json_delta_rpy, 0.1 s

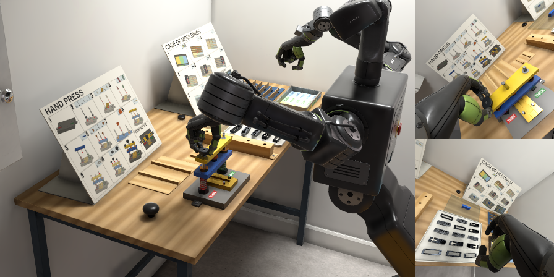R 345 -423 233, 0 1 -100, 94 -34 0, 15, tips 17 26 106, 17 68 108, 7 44 74, -10 40 66, -21 39 60. L 403 136 158, 1 0 -100, -98 18 -1, 21, tips 15 -29 124, 24 -66 125, 6 -65 125, -10 -40 58, -21 -40 53. Base. Camera -161 1338 828, 38 -82 -43, -90 -43 2

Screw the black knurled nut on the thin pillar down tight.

{"right": {"grip": 0.15}, "left": {"position": {"x": -0.1, "y": -0.5, "z": -0.4}, "rotation": {"roll": 0.0, "pitch": 0.0, "yaw": -7.8}, "grip": 0.07}}
